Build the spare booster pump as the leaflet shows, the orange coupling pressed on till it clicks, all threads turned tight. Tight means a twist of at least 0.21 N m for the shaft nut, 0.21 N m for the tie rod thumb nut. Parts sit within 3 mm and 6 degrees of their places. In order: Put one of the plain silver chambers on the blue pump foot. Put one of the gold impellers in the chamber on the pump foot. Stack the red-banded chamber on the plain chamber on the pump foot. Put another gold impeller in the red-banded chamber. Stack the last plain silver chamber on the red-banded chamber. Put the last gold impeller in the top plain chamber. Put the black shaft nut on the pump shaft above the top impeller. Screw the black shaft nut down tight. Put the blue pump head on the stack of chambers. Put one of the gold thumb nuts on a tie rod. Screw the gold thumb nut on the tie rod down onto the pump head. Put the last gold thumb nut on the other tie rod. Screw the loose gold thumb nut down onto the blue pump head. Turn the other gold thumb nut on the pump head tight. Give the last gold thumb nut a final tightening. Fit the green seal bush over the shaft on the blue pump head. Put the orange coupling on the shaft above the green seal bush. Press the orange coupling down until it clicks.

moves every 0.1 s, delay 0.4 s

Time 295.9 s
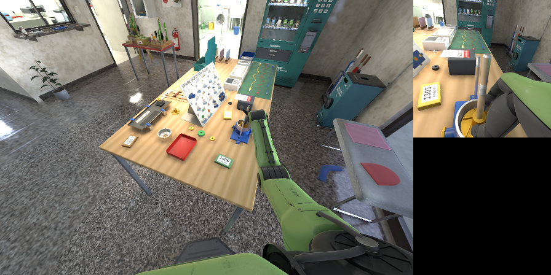C548 R555645408468589533572500569020t515522624i515570626m507544565r490542558e553613301 E492548

R501480500500501500500m499500502
R506472498500503500500
R513467495500505500500
R520463493500507500500
R524461492500508500500
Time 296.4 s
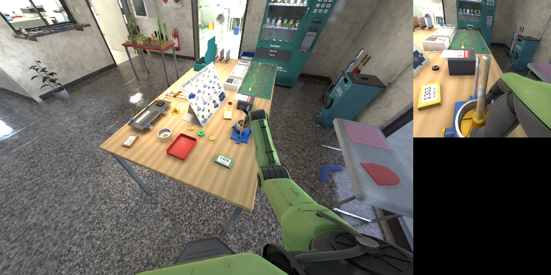C548 R555642408469589533573500569023t515520624i515573626m507544573r490540566e554612301 E492548

R525460491499508500500
R525460491499508500500
R526460491499508500500
R526460491499508499500
R526460491500508500500
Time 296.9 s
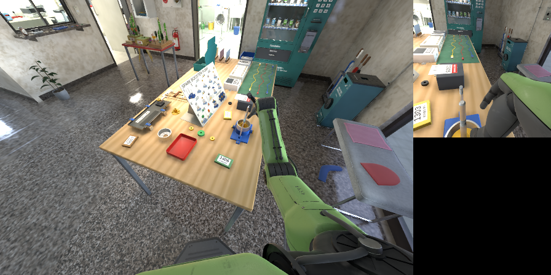C548 R565623405473589537580500560023t515520624i515573626m506544574r490540566e560608303 E492548

R526461491500508500500
R525462491499507500500
R523465492499505499500
R518473494500504499500
R513482496500503500500
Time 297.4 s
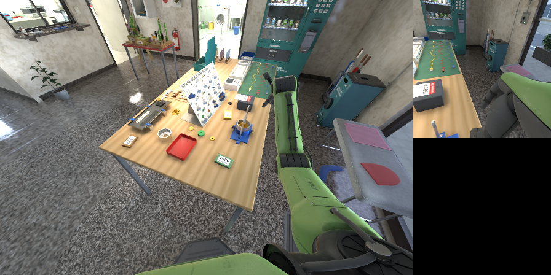C548 R579601400479589540589500546023t515520624i515573626m506544574r490540566e568598307 E492548

R506491498
R502497499
hold
hold
hold
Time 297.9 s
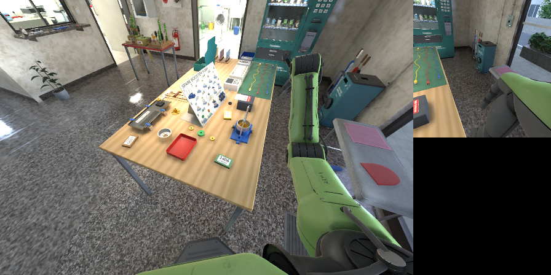C548 R589586397483590541592500539023t515520624i515573626m506544574r490540566e572591310 E492548

B500500504
B500500513
B500500523
R498500501 B500500532
B500500541
B500500549
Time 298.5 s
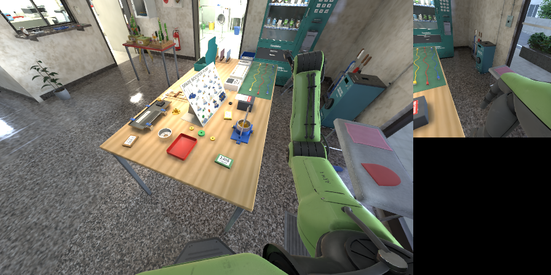C548 R589586397483590541592500539023t515520624i515573626m506544574r490540566e572591310 E492548

R499500500 B500500555
B500500561
R498500500 B500500567
B500500572
B500500576
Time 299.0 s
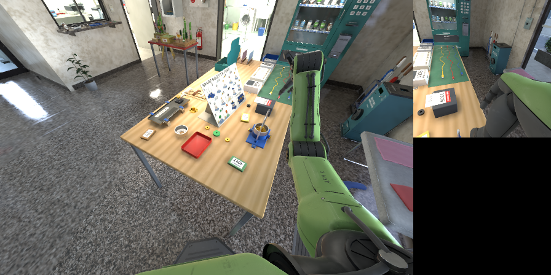C548 R589586397482590541592500539023t515520624i515573626m506544574r490540566e572590310 E492548

B500500578
B500500580
B500500580
B500500580
B500500578
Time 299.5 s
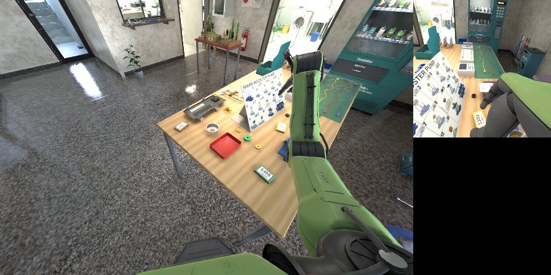C548 R589586397482590541592500539023t515520624i515573626m506544574r490540566e572591310 E492548

B500500576
B500500572
B500500567
B500500561
B500500554
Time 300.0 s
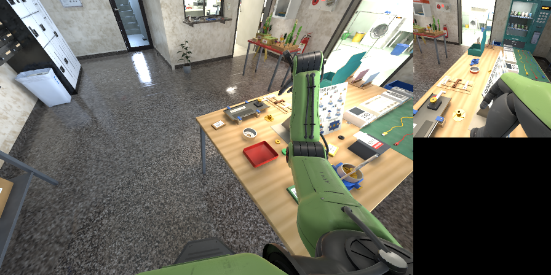C548 R589586397482590541592500539023t515520624i515573626m506544574r490540566e572591310 E492548

B500500547
B500500539
R501499500 B500500531
B500500522
B500500513
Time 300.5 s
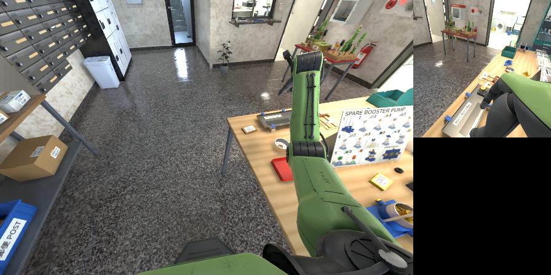C548 R589586397483590541592500539023t515520624i515573626m506544574r490540566e572591310 E492548

R501500499
B503500500
B508500499
B514500500
B519500500
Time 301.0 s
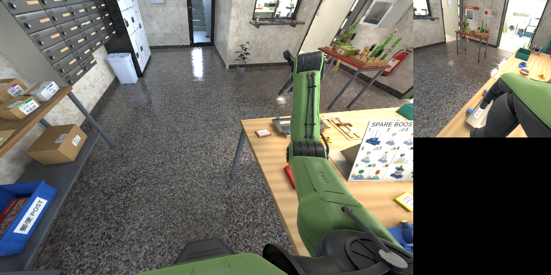C548 R589586397483590541592500539023t515520624i515573626m506544574r490540566e573591310 E492548

B524500500
B529500500
B533500500
B537500500
B542500500
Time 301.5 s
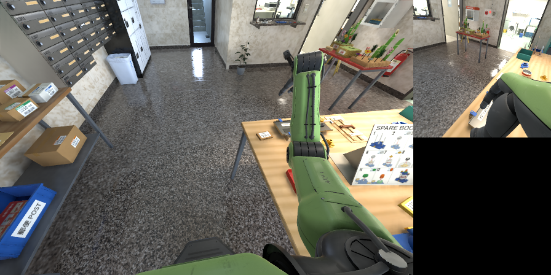C548 R589586397483590541592500539023t515520624i515573626m506544574r490540566e573591310 E492548

B546500500
B550500500
B554500500
B557500500
B560500500
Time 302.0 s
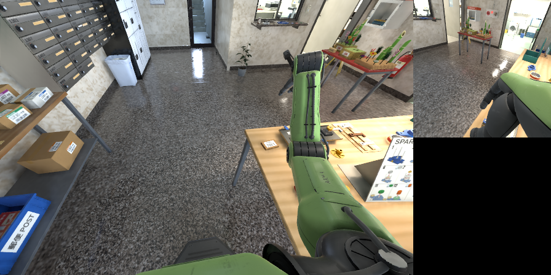C548 R589586397483590541592500539023t515520624i515573626m506544574r490540566e572591310 E492548

B563500500
B566500500
B568500500
B569500500
B571500500
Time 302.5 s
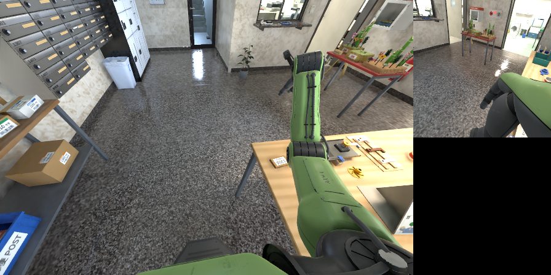C548 R589586397483590541592500539023t515520624i515573626m506544574r490540566e572591310 E492548

B572500500
B573500500
B574500500
B574500500
B573500500
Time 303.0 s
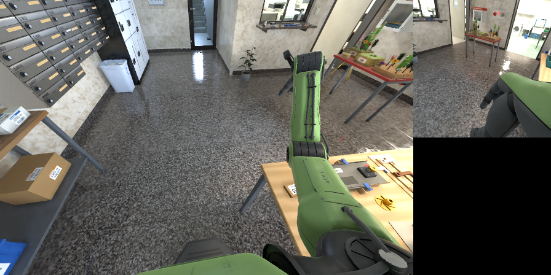C548 R589586397483590541592500539023t515520624i515573626m506544574r490540566e572591310 E492548

B572500500
B572500500
B571500500
B569500500
B567500500
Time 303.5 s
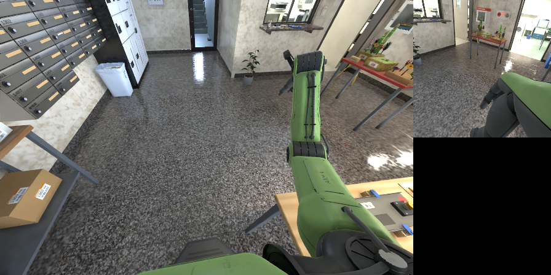C548 R589586397483590541592500539023t515520624i515573626m506544574r490540566e572591310 E492548

B564500501
B562500501
B559500500
B556500500
B552500500
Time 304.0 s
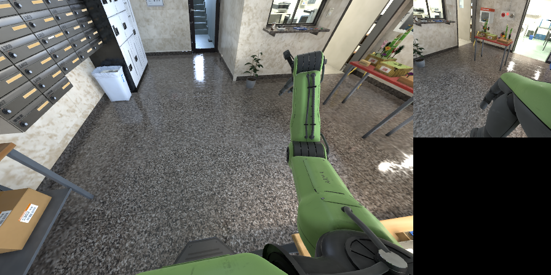C549 R589586397483590541592500539023t515520624i515573626m506544574r490540566e572591310 E492548

B548500500
B544500500
B540500500
B535500500
B531500500
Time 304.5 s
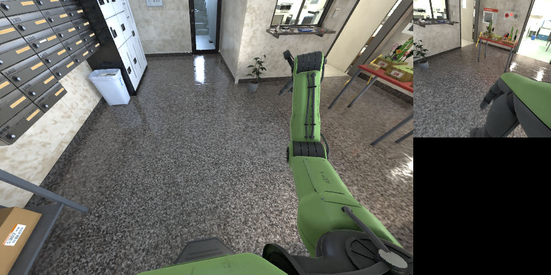C549 R589586397483590541592500539023t515520624i515573626m506544574r490540566e572591309 E492548

B526500500
B521500500
B516500500
B512500500
B506500500
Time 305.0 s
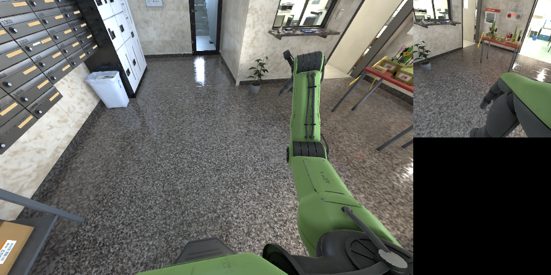C549 R589586397483590541592500539023t515520624i515573626m506544574r490540566e573591309 E492548

hold
hold
hold
B502500497
B505500492
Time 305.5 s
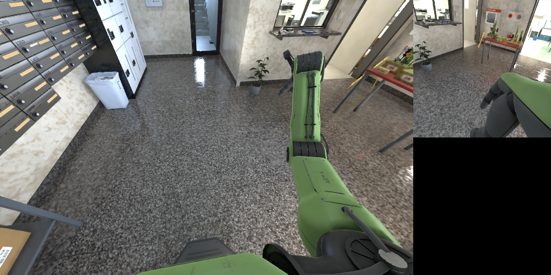C549 R589586397483590540592500539023t515520624i515573626m506544574r490540566e573591309 E492548

B508500485
B510500478
R501500500 B513500471
B517499465
R501500500 B520499459
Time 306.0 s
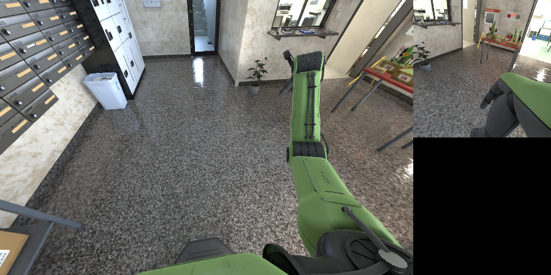C548 R589586397483590541592500539023t515520624i515573626m506544574r490540566e573591310 E492548

B522499455
R500500500500500500500 B525499450
B527499444
R501500500 B529498438
B531498434
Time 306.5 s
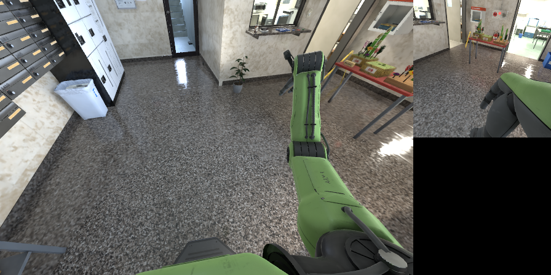C548 R590586397483590541592500539023t515520624i515573626m506544574r490540566e573591310 E492548

B534498432
B535498429
B537497424
B538497421
R502500499 B539497420
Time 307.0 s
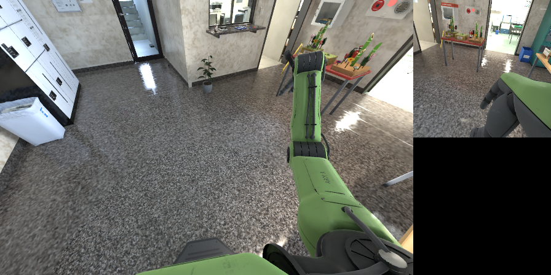C548 R590586397483590541592500539023t515520624i515573626m506544574r490540566e573591310 E492548

B539497419
B540497418
B540496418
B541496417
B540496419
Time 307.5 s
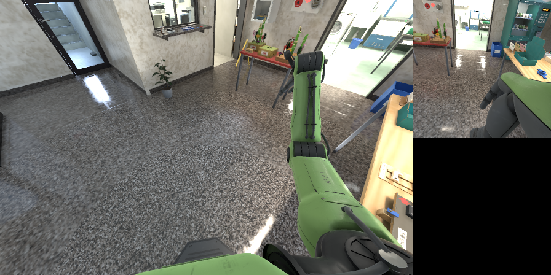C548 R590586396483590541592500538023t515520624i515573626m506544574r490540566e573590309 E492548

B540497420
B539497422
B538497422
B536497424
B535497428
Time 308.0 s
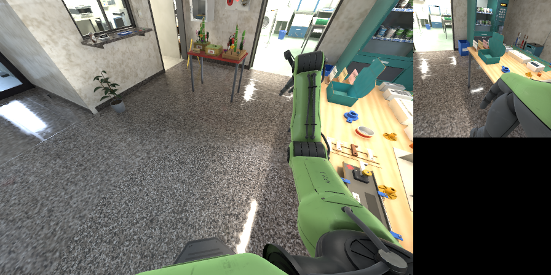C548 R590586396483590541592500538023t515520624i515573626m506544574r490540566e573591309 E492548

R500500499 B534497432
B532497436
B529497440
B527497445
B525498451
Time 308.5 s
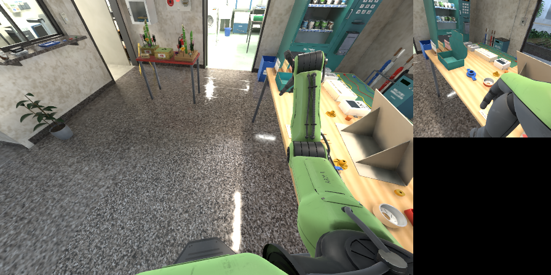C548 R590586397483590541592500538023t515520624i515573626m506544574r490540566e573591310 E492548

B522498457
R498500500 B519498462
B517498467
B514498473
B510499480
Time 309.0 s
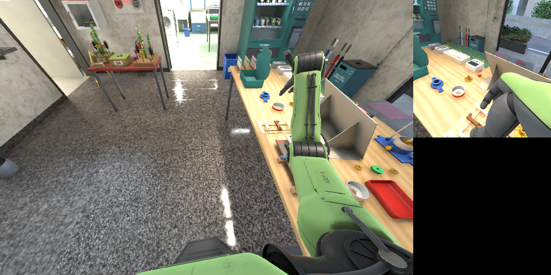C549 R590586396483590541592500539023t515520624i515573626m506544574r490540566e573591309 E492548

B507499486
R498499500 B505499490
hold
B506499498
B516499498
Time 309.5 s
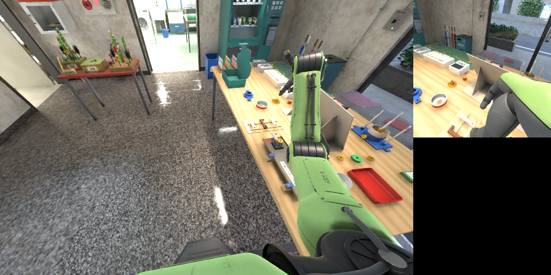C549 R589586397483590541592500539023t515520624i515573626m506544574r490540566e573591309 E492548

B528499501
R500503504 B537499508
B546500511
B554500512
B560501511
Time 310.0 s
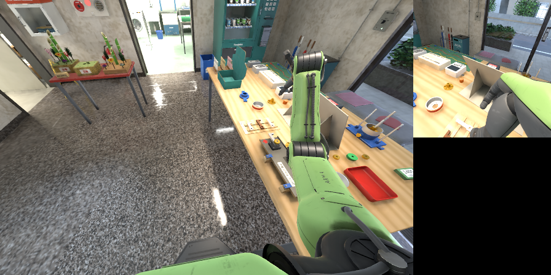C548 R589586397483589541592500539023t515520624i515573626m506544574r490540566e572591311 E492548

B563501510
B565502509
B565502508
B564502506
B561502504
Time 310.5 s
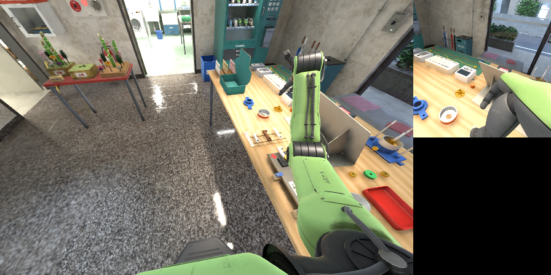C548 R589586397483590541592500539023t515520624i515573626m506544574r490540566e572591310 E492548

B555502503
B548502502
B540502500
B530502499
B520502497
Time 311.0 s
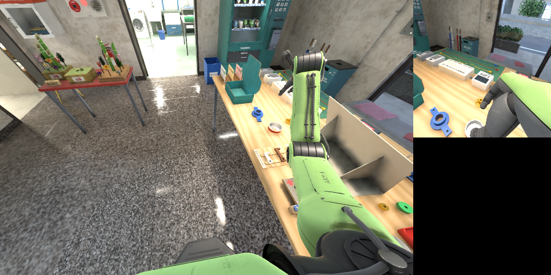C549 R589587397483590540592500539023t515520624i515573626m506544574r490540566e573591309 E492548

B509502497
hold
hold
hold
hold
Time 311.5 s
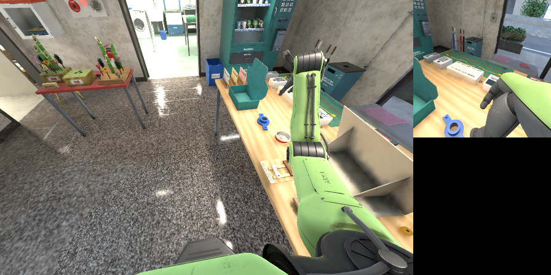C549 R589587396483590540592500539023t515520624i515573626m506544574r490540566e573591309 E492548

hold
hold
hold
hold
hold
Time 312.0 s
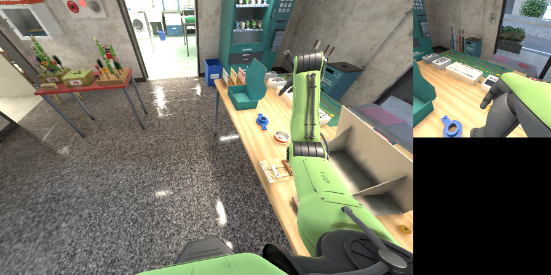C549 R589586397483590541592500539023t515520624i515573626m506544574r490540566e573591309 E492548

R503510500500502500500t500498500i499503500 B500500500
R507520498500503500500t500490500i499511500
R512531497500505500500t500482500i500519500
R515539496500506500500t500476500i500524500
R516544496500505500500t501477498i501522498
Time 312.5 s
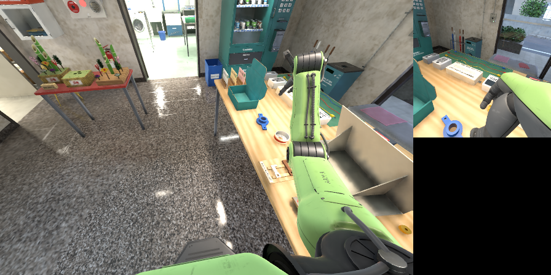C548 R590588397483590541593500538024t515520624i515574626m506544574r490540566e573591309 E492548

R516545496500505500500
R517545496500505500500
R517545496500504500500
R517545496500503500500
R516545495500502500500
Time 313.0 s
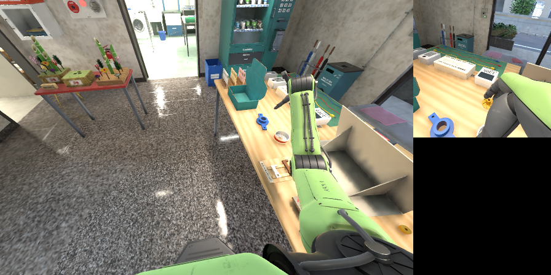C548 R598609395487590542596500529069t515490623i515604624m506544574r490540566e577601301 E492548

R516544495
R517543496500501500500
R515539496500500500500
R511533497
R506527498500499500500
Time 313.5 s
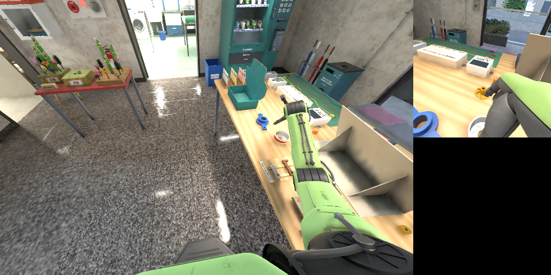C548 R607634393489590543597500524072t516488623i516606624m506544574r490540566e579607294 E492548

R502519499500498500500
R500510499
hold
hold
hold
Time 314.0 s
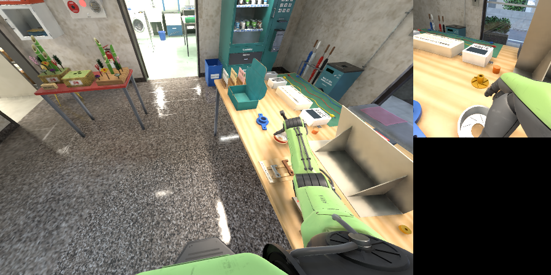C548 R612651392489590542597500525072t516488623i516606624m506544574r490540566e579610292 E492548

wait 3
R500505500500499500500
R501510501
R501511501500499500500
R501509500500499500500
R501506500
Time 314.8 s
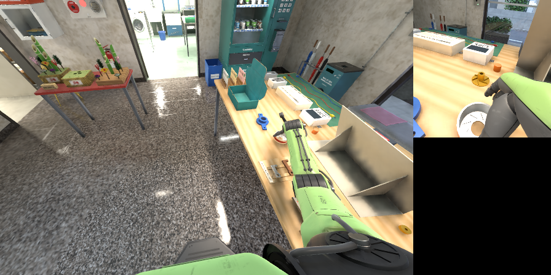C548 R612653392489590542597500526072t516488623i516606624m506544574r490540566e579610291 E492548

R500502500
hold
hold
hold
Rt499511502i499496502
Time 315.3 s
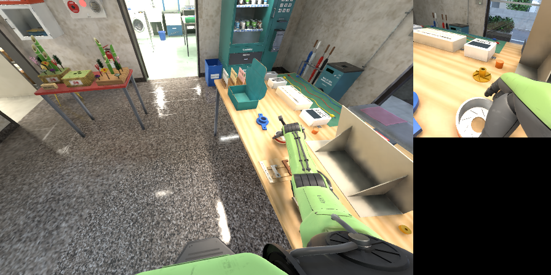C548 R613657392488590542596500527072t516488623i516606624m506544574r490540566e578610292 E492548

hold
Ri500496501
Rt500505500i500492501
Rt500504500
Rt500499500
Rt500502500
Rt500512501i500490501m501500498r500501498
Rt501521500i501482501m501500497r500500497
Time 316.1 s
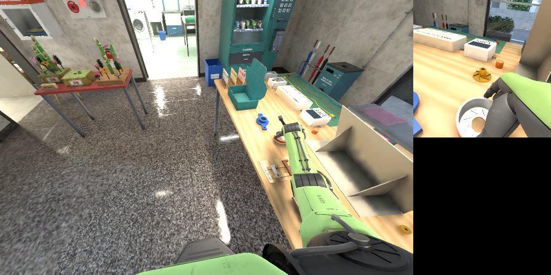C548 R613657392488590542596500527056t515499624i515597626m506544574r490540566e578610292 E492548

Rt501524500i501478501m500500497r500500497
Rt501524499i501477500m500500497r500500497
Rm500500497r500500497
Ri501477500m500500497r500500497
Rm500500497r500500497
hold
R500495500m500500497r500501497
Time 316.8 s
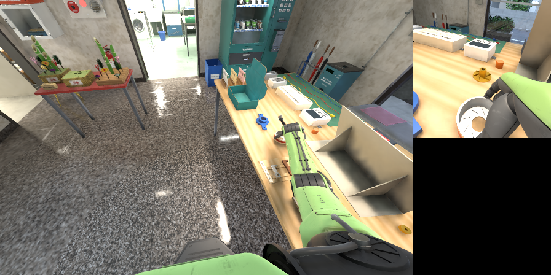C548 R613657392488590542596500527052t515502625i515594626m506544570r490540562e578610292 E492548

R500486500500502500500
R499474500501503500500m500500497
R499464500501504500500m500501498r500501499
R499464499500504500500
R499471500500503500500
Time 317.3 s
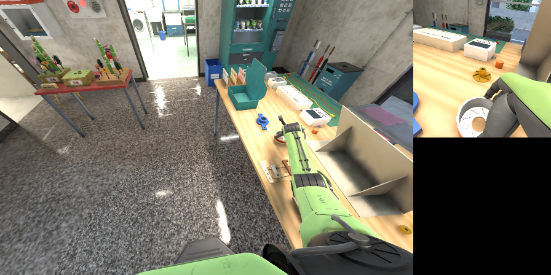C549 R613656392488590542596500527052t514501624i515593626m506544566r490541558e578610292 E492548

R499482500
R500491500
R500497500
hold
hold
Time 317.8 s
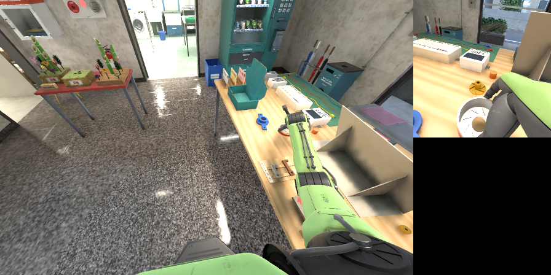C548 R613640392491590543598500521053t514501624i515593626m506545563r490542556e580607292 E492548

hold
hold
R499499500
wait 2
R499498499
B500500502
B500500505
B500500510
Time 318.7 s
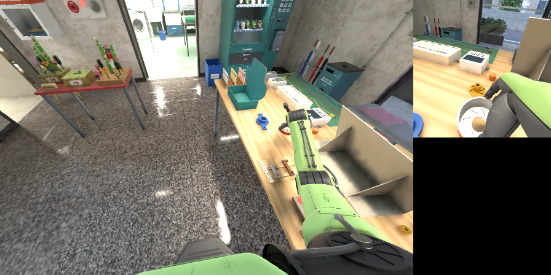C548 R613639392491590543598500521053t514501624i515593626m506545563r490542556e580607293 E492548

B500500515
B500500519
R499499500 B500500523
B500500527
R498499500 B500500531
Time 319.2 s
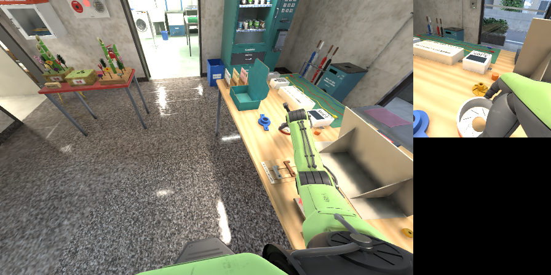C548 R612639392491590543598500520053t514501624i515593626m506545563r490542556e580607293 E492548

B500500534
R499498500 B500500538
B500500542
B500500546
R499499500 B500500549
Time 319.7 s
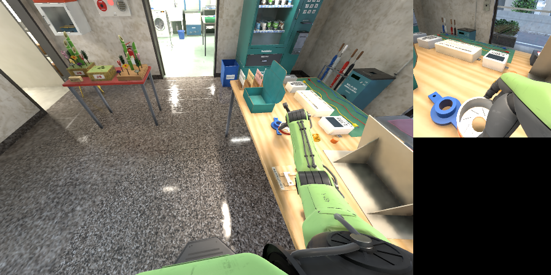C548 R612639392491590543598500521053t514501624i515593626m506545563r490542556e580607293 E492548

B500500553
B500500556
R499498500 B500500559
B499500562
B499500565
